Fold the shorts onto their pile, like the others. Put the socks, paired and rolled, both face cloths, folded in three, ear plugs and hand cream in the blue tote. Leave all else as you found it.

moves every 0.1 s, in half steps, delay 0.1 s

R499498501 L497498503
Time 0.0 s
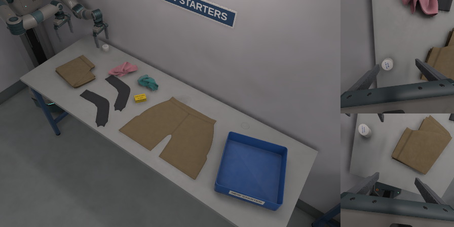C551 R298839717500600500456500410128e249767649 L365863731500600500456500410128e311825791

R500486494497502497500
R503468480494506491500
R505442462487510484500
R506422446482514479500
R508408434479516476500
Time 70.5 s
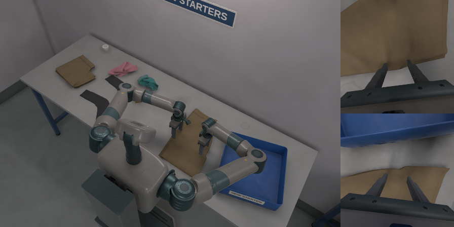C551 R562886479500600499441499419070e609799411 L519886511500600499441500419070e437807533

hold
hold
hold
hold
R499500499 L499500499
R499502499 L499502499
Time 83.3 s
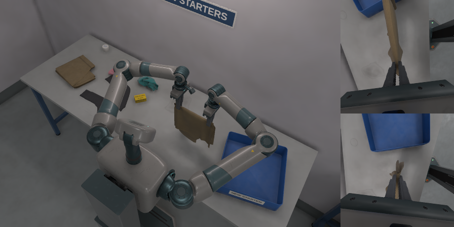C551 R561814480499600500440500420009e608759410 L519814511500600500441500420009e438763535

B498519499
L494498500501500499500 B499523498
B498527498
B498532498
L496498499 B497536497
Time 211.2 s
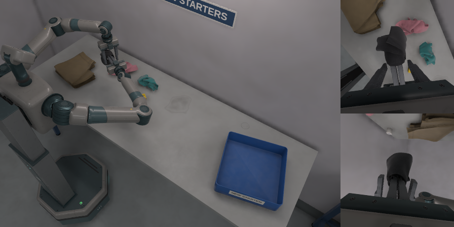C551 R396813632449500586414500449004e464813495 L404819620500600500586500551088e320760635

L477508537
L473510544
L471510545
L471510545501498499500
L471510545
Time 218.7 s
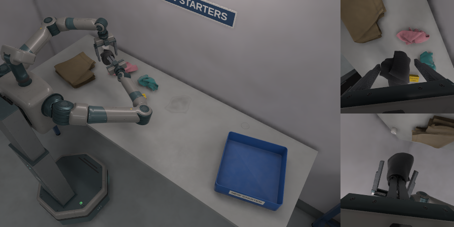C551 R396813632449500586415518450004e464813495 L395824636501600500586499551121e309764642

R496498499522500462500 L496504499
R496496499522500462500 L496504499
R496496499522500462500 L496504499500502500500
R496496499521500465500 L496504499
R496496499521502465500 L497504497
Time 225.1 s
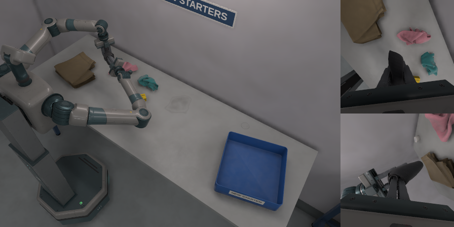C551 R396814631448500586451582470004e462819495 L394827636500600500586500551031e309766642

hold
L496498493500500500495
hold
hold
hold
L496500496500502500495
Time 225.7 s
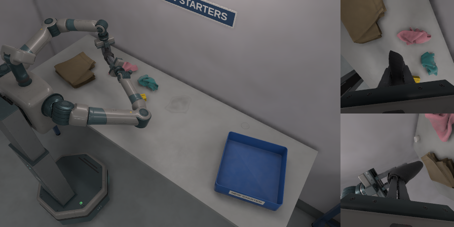C551 R396814631448500586451582470004e462819494 L394827636500600500586500552028e309766642

hold
L494500494500502500504
L496498493
L496498493501502499504
hold
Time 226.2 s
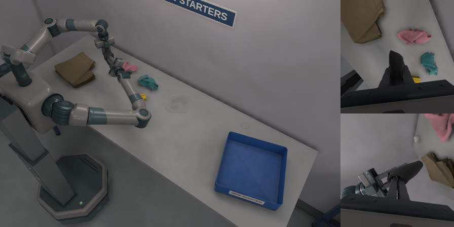C551 R396814631448501586451582470004e462819494 L394827636500600500586500551024e309766642

hold
hold
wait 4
R503496506500504500510
R503496506500504500506
L496498493500500500504
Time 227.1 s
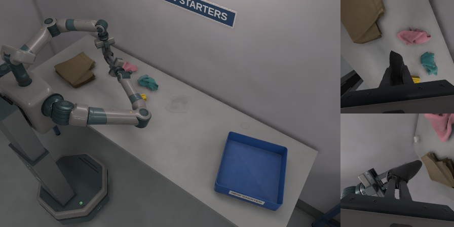C551 R396814631449501586451582470012e462819494 L394827636500600500586500551023e309766642

hold
L496500493500502500504
hold
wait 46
R504496501
R506496500
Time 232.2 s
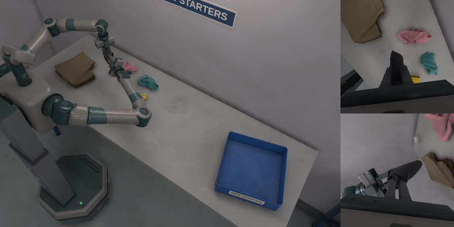C551 R396814631449501586451582470009e463817495 L394827636500600499586500551021e309766642

R507496496
R509496492
R510498490
R511498489 L496498496501500499504
R509498489500502500497
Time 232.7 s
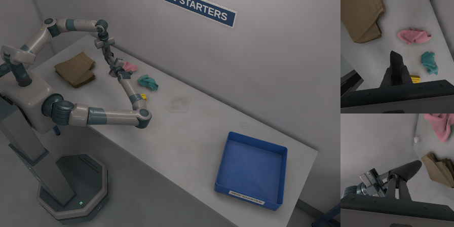C551 R397814630449501586451582470009e463818493 L394827636500600500586500551020e309766642

R510496487501502499495 L496498499500500500504
R507496487500502500504
hold
R504496493 L494500500500502500504
R499498496501500499497
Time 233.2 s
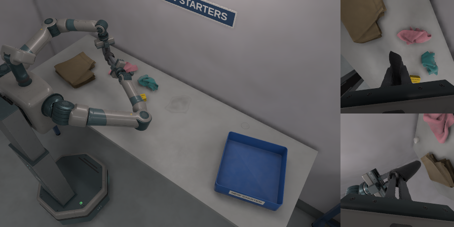C551 R399813628449501586451582470010e463819490 L394827636500600500586500551017e309766642

hold
R496498499
R496498499500500500504
hold
hold
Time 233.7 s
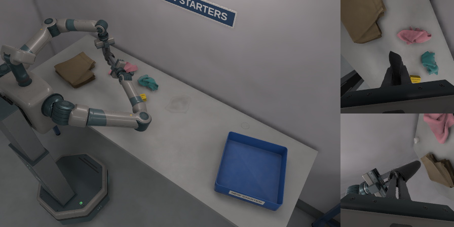C551 R399814627449500586451582471008e462821490 L394827636500600500586500551017e309766642

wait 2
R499496496
R501496490
R506496483
R509496477
R509498475
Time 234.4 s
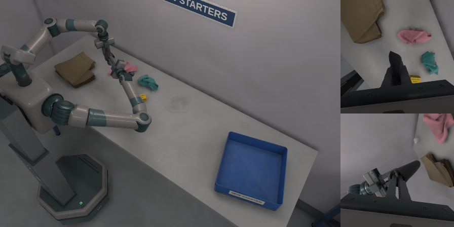C551 R400813626449500586451582471008e462821488 L394827636500600500586500550017e309766642

R509498475
R509498475
R510498476
R512498475
R509498475
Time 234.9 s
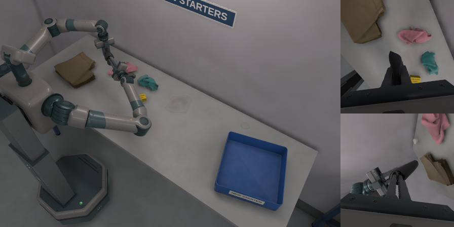C551 R403813621449501586451582471008e462823483 L394827636500600500586500550017e309766642

R509496475
R510498476
R509496480
R504498484
hold
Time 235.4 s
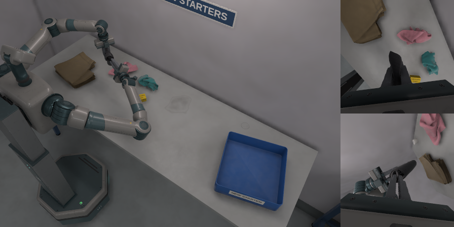C551 R406814616449501586451582471008e462825477 L394827636500600500586500550017e309766642

R497498494
R497498497
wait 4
R496498501
hold
hold
hold
